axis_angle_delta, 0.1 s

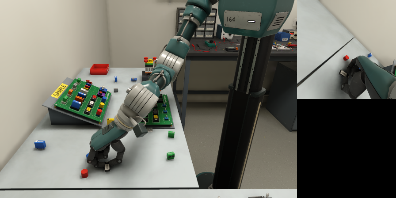R 641 -32 0, 0 0 -100, 87 -49 0, 4, tips 18 32 107, 19 59 108, 6 43 70, -10 40 62, -21 40 56. Base. Camera 876 420 456, -59 -68 -44, -76 65 1

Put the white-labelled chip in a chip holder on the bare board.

position: -0.1 0.0 1.6; rotation: 0.05 0.03 1.00 0.5; gripper: 0.0; thumb: 0.0 0.4 -0.2; index: 0.0 -0.6 -0.3; middle: 0.0 0.0 -0.2; ring: 0.0 0.0 -0.2; little: 0.1 0.0 -0.1
base: 0.0 0.0 0.0
